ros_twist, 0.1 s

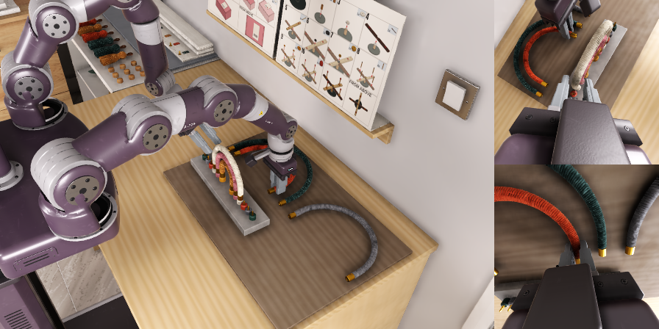R 589 -99 31, 1 0 -100, 4 -100 0, 15. L 452 44 142, 38 -50 -78, -90 -38 -21, 30. Base. Camera 36 -864 973, 37 64 -67, 86 -51 0

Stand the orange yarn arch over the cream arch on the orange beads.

right_twist: {linear: {x: -0.005, y: -0.047, z: 0.123}, angular: {x: 0.05, y: -0.50, z: 0.01}}
right_gripper: {position: 0.000}
left_twist: {linear: {x: 0.053, y: 0.041, z: 0.083}, angular: {x: -0.02, y: 0.49, z: 0.00}}
left_gripper: {position: 0.033}
cmd_vel: {linear: {x: 0.000, y: 0.000}, angular: {z: 0.00}}
